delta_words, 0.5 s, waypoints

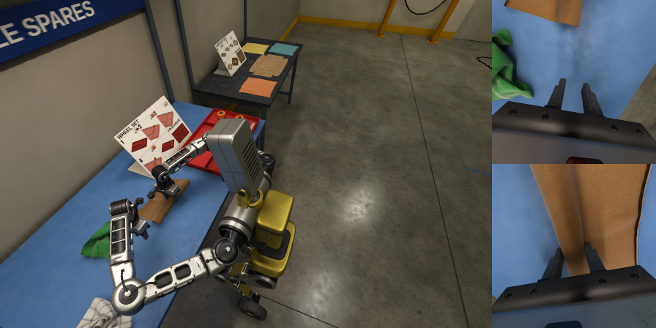R -385 988 657, 0 100 0, -93 0 37, 39. L -437 902 422, 0 100 0, 93 0 -36, 31. Base. Camera 1005, 0 74 68, 100 0 0

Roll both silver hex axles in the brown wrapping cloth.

R right 0 tipaway 0 close 5 L right 0 B499500500
